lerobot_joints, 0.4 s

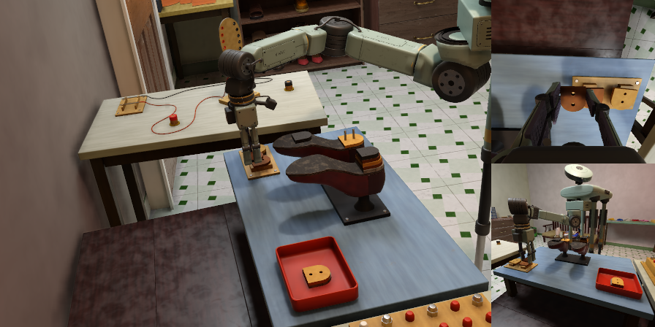R joints 33 102 -86 89 -78 95 -144, 764 115 82, 0 0 -100, 36 -93 0, 43. Torso joints 517. Base. Camera 474 1364 757, 21 -85 -48, -98 -16 -13
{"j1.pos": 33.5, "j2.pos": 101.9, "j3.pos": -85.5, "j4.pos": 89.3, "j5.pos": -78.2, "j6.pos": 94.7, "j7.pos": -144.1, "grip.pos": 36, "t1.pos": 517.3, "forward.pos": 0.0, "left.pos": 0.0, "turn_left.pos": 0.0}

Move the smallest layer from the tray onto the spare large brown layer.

{"j1.pos": 39.7, "j2.pos": 99.9, "j3.pos": -86.2, "j4.pos": 92.8, "j5.pos": -79.7, "j6.pos": 93.0, "j7.pos": -145.8, "grip.pos": 27, "t1.pos": 517.4, "forward.pos": 0.0, "left.pos": -0.2, "turn_left.pos": 0.0}
